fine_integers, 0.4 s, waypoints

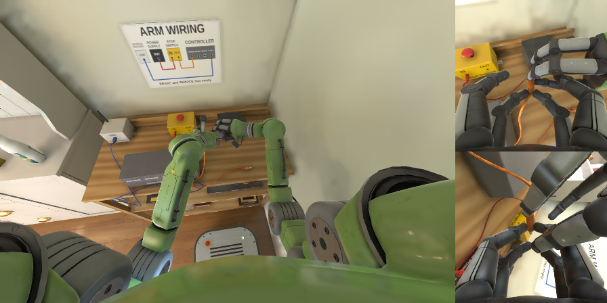R 553 -21 189, 42 83 -37, 13 35 93, 7, tips 18 -12 146, 18 11 147, -18 6 146, -18 -6 146. L 520 3 203, 71 -27 -65, -35 -94 0, 72, tips 18 44 146, 18 -44 147, -18 -10 147, -18 10 147. Base. Camera 101 -10 721, 53 -7 -85, -14 -99 0
55264,-2085,18927,5004,23409,15619,698,1826,-1198,14643,1842,1100,14661,-1842,604,14587,-1842,-600,14585,51957,295,20312,26790,-4870,12288,7196,1847,4409,14636,1842,-4388,14673,-1842,-1035,14738,-1842,980,14735,0,0,0

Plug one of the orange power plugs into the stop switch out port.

55281,-2083,18921,5009,23411,15620,855,1826,-1311,14657,1842,1222,14673,-1842,707,14588,-1842,-721,14595,51977,288,20300,26791,-4869,12290,7206,1847,4435,14675,1842,-4363,14672,-1842,-154,14392,-1842,30,14308,-2,-1,-3
